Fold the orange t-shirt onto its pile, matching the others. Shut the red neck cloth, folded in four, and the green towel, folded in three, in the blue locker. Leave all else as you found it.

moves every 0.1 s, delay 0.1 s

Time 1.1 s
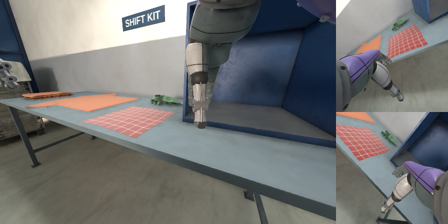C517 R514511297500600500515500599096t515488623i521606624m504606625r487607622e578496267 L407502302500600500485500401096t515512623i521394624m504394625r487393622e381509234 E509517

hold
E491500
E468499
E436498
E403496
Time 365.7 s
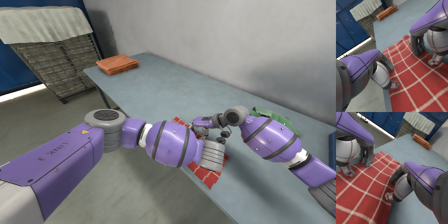C544 R537621330491599492421497562039t515520624i521574625m504574625r487575622e602576259 L519620309507599510569502428039t515481624i521426626m504426625r488425622e460560295 E500545

Rt499500501 L500502501
R500504499 L500502501
Rm499501501
L501502500
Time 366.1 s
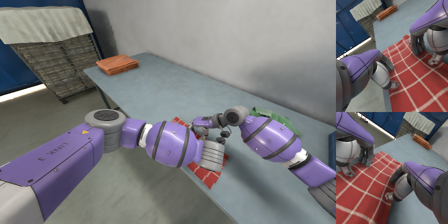C544 R537621330491599492421498562039t515520625i521574625m504574625r487575622e602576259 L519621309507599510569502428039t515481624i521426626m504426625r488425622e460561295 E500545

Rt499499500 Lm500499501
hold
R500504500 L500503501
Rm500502501
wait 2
Rt500505500i500495500m500496501r500495500 Lt500495500i500506500m500504501r500505500
L500502500m500504500
Rt500505500i500495500m500495500r500495500 Lt500495500i500506500m500505500r500505500
Rt500505500i500495500m500495500r500495500 Lt500495500i500506500m500505500r500505500
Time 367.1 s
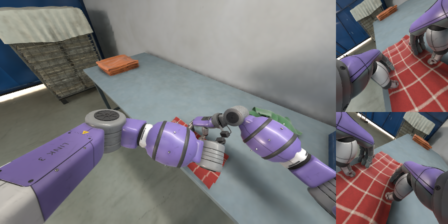C544 R537621331491599493421497562033t515522625i521571625m504571625r487571622e602576259 L519621309507599510569502428033t515478624i521430626m504429625r488429622e460561295 E500545

Ri500495500m500495500r500495500 Li500506500r500505500
Rt500505500i500495500m500495500r500495500 L500503501t500495500i500506500m500504501r500505500
R500505499t500505500i500495500m500495500r500495500 Lt500495500i500506500m500504501r500505500
Rt500505500i500495500m500496500r500495500 Lt500495500i500506500m500504501r500505500
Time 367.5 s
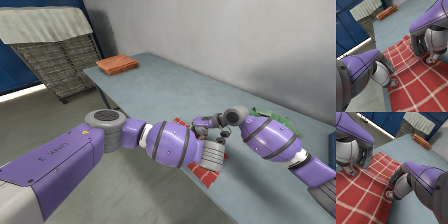C544 R537621331491599492421497562024t515526625i521565625m504565625r487566622e602576259 L519621310507599510569502428023t515474625i521437626m504434625r488435622e460561295 E500545

R500504499t499505500i500495500m500496501r500495500 Lt500495500i500507500m500505501r500505500
Rt499505500i500494500m500496501r500495500 L500502500t500494499i500507499m500504500r500505500
Rt499506500i500494500m500496501r500495500 Li500507499m500504500r500505500
Rt500506500i500494500m500495501r500495500 L500503500t500495500i500506499m500504500r500505500
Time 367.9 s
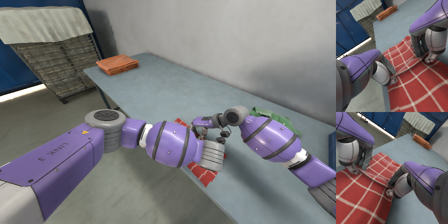C544 R537621330491599492421497562014t515530625i521559626m504559625r487560622e602576259 L519621310507599510569502428010t515468625i521445626m504441625r488441622e460561295 E500545

Rt500507499i500494499m500495500r500495500 Lm500504500r500505500
Rt500507499i500493499m500495500r500495500 Lt500496500i500505499m500504501r500505500
Rt499507499i500494499m500495500r500494500 Lt500494500r500506500
Ri500494499r500494500 Lt500493499m500499500r500506500
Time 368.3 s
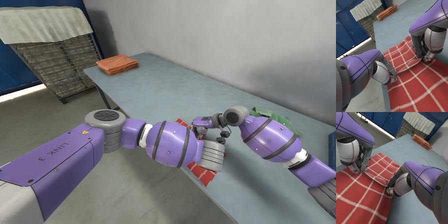C544 R537621330491599492421497562003t516536625i521553626m504553625r487554622e602576259 L519621310507599510569502428004t515466625i521449626m504444625r488447622e460561295 E500545

Rt499502499i500497499m500495500r500495500 Lt501481494i499509497m500504498
Rt500512496i499493497m500497498 Lt503465483i498520491m500510495
Rt502529488i498484493m501493496 L500502500t506455473i497527485m501515493
Rt505544477i497477488m501489493 Li497528485
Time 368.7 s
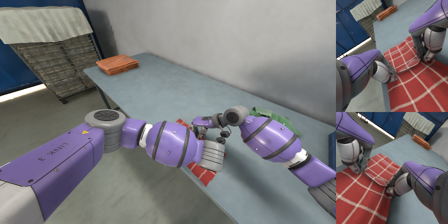C544 R537620330490599493421497562000t516534625i521549625m504550625r487547622e602576259 L519621310507599510569502428001t516463625i521449626m504445625r488452622e460561295 E500545

Rt506547473i497475486m501488493
hold
hold
hold
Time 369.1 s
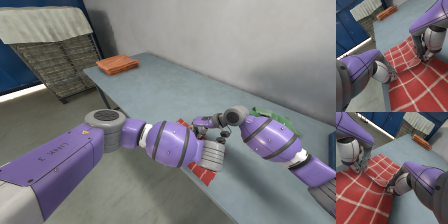C544 R537620330490599492421497562000t516537625i521550625m506549624r487547622e602576259 L519620310507599510569502428000t516462625i521449626m508447624r488453622e460561295 E500545

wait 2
R501504500 L500502500
R501498500 L500496500
R502490500499499499500 L500487500
R502478500 L499477500
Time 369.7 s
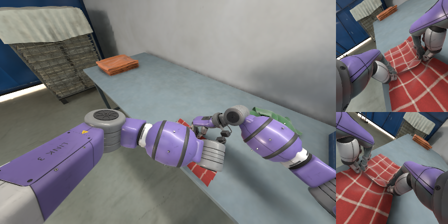C544 R537619330491599492421498561000t516538625i521550626m506549624r487547622e602576259 L519619309508599510569502428000t516462624i521449626m508447624r488453622e460560295 E500545

R501469501t505545473m499488493 L499469500e499479508
R501465501499501499500 L499465500e500468511
R501464501i496473485 L499464500e500464511
R500465501499501499500i496471485m502490495 L499466500499501500500e499466509
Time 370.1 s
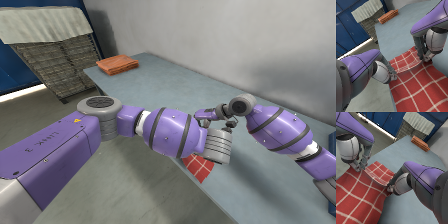C544 R538607330492599491421499562000t516539624i522551626m503546623r487547622e604572262 L518606309508599510569502428000t516462624i521449626m508447624r488453622e460552298 E500545

R500464502i496471484 L499465501e499466507
R500465502499501500500 L498467501499501499500e498464505
R500466502500502500500t506544474m502490495 L498467503499502499500e496457504
R499470503500505499500 L495470506499505500500e492454502
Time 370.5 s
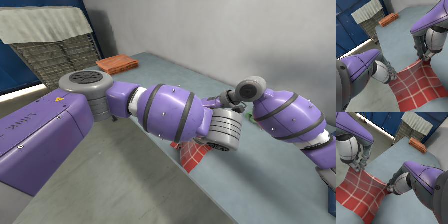C544 R537591331492599490422500563000t516540624i522551626m503546623r487547622e605567266 L518591310509599509568500427000t516462624i521449626m508447624r488453622e459537301 E500545

R499473506500509499500 L493474510499509500500e487457499
R497477509500511500500 L489477516499511500500e477468498
R495483511500511500500 L486483520500511500500e474480497
R494489511500511500500t505544473 L485489521500511500500e471489497
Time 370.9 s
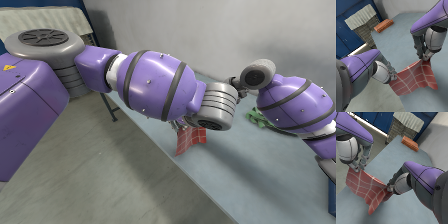C544 R536581333491599491431501573000t516540625i522552626m504547624r487547622e604562270 L514580315510599507558500419000t516462624i521449626m508447624r488453622e453519301 E500545

R493493512500511500500 L485493521500511500500
R492496512500511500500 L485496522500512500500
R491496513500512500500 L484496524500512500500
R489497514500512500500 L483498525500512500500
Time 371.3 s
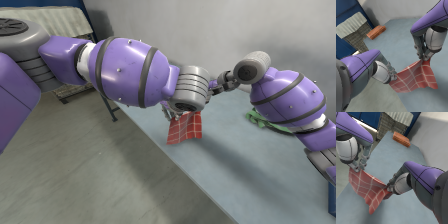C544 R533578339490599492445501583000t516541625i522552626m504547624r487547622e600562275 L508577324511599505543500410000t516462624i521449626m508447624r488453622e441516300 E500545

R489498514500511499500 L483499525500511500500
R489499513500511499500 L483500525500511500500
R488500514501511500500 L483500526501512500500
R488500514501511500500 L483501525501512500500
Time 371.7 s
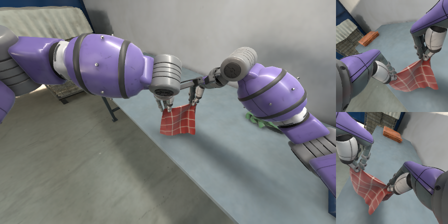C544 R528577345489599494460501592000t516541625i522552626m504547624r487547622e594562280 L501576335512599503527499404000t516462624i521449626m508447624r488453622e430516297 E500545

R488500514500511500500 L483501526500511500500
R487500514500512500500 L483501527500511500500
R486501514501511499500 L483501527501511500500
R486500515501511499500 L483502527501511500500
